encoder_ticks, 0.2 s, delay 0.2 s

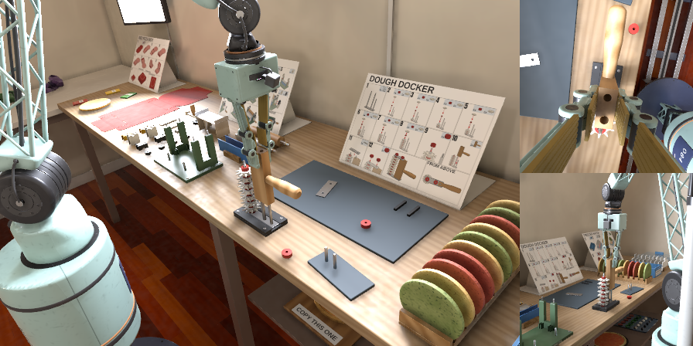R joints 34 13 122 0 45 -124, 489 -306 219, 0 1 -100, -100 0 0, 24. Torso joints 88. Camera -23 -1017 672, 50 71 -50, 76 -63 -13
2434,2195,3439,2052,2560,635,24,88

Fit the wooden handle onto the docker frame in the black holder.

2432,2242,3486,2052,2463,636,14,88
